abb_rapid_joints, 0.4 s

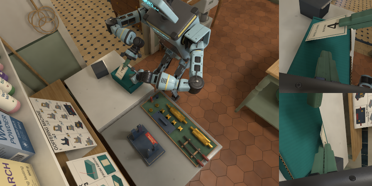R joints 117 23 -92 125 -146 95 5, 516 -30 145, 81 8 -58, 57 6 82, 0. L joints 105 47 -78 105 -70 44 -35, 533 65 129, 14 -81 -56, -99 -17 -1, 0. Torso joints 396. Base. Camera 877 752 1108, -26 -45 -85, -78 62 -9
T_ROB_R: MoveAbsJ [117.1,22.7,-91.8,125.2,-146.0,94.7,4.9], vmax, fine, tool0;
T_ROB_R: g_MoveTo 0.2;
T_ROB_L: MoveAbsJ [104.8,46.8,-78.5,104.6,-69.8,44.4,-35.3], vmax, fine, tool0;
T_ROB_L: g_MoveTo 0.0;
Set_torso [396.0];
Set_base [0.0,0.0,0.0];

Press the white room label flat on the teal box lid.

T_ROB_R: MoveAbsJ [113.8,22.4,-96.9,127.9,-151.9,95.9,9.6], vmax, fine, tool0;
T_ROB_R: g_MoveTo 0.0;
T_ROB_L: MoveAbsJ [106.9,37.8,-83.3,101.3,-75.7,39.3,-28.4], vmax, fine, tool0;
Set_base [-0.1,0.0,0.0];
